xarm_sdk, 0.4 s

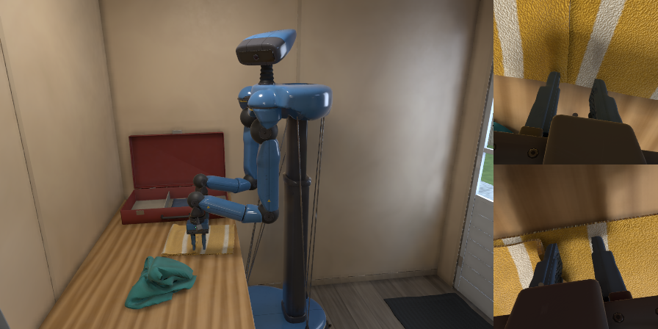R 362 -68 39, 0 1 -100, -100 5 0, 34. L 375 189 39, -1 0 -100, -100 6 1, 34. Base. Camera 298 1511 785, -11 -96 -27, -99 12 -2
right.set_servo_cartesian([361.6, -68.3, 39.0, -180.0, 0.4, -93.1])
right.set_gripper_position(310)
left.set_servo_cartesian([375.1, 188.8, 38.8, 179.7, 0.1, -93.4])
left.set_gripper_position(308)
base.move(0.0, 0.0, 0.0)

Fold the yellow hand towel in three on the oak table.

right.set_servo_cartesian([323.2, -66.8, 40.3, -180.0, 0.3, -93.1])
right.set_gripper_position(527)
left.set_servo_cartesian([337.2, 190.0, 40.5, 179.7, 0.1, -93.4])
left.set_gripper_position(549)
